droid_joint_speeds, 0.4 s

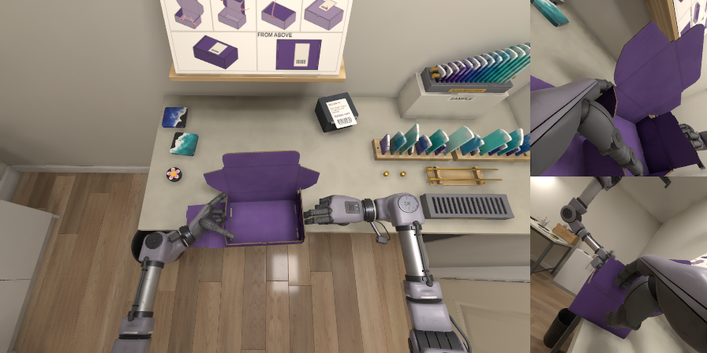R joints -3 22 98 100 -89 -84, 355 -148 938, -1 66 -75, 0 75 66, 51, tips 15 14 124, 24 80 125, 5 80 125, -11 40 66, -27 38 60. L joints -15 11 95 98 -52 2, 378 100 908, -1 -100 -4, -98 0 20, 96, tips 16 19 120, 29 -131 110, 5 -139 114, -11 -40 66, -27 -37 59. Torso joints 574. Base. Head 0 69. Camera 216 0 1661, 36 0 -93, 0 -100 0

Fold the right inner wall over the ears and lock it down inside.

[-0.02, -0.27, 0.08, -0.29, -0.04, 0.05, 0.45, 0.000, 0.000, 0.000, 0.000, 0.000, 0.000, 0.000, 0.000, 0.000, 0.000, 0.000, 0.000, 0.000, 0.000, 0.000, 0.00, 0.00, 0.00, 0.00, 0.00, 0.00, 0.00, 0.000, 0.000, 0.000, 0.000, 0.000, 0.000, 0.000, 0.000, 0.000, 0.000, 0.000, 0.000, 0.000, 0.000, 0.000, 0.000, 0.000, 0.000, 0.000, 0.00, 0.00]
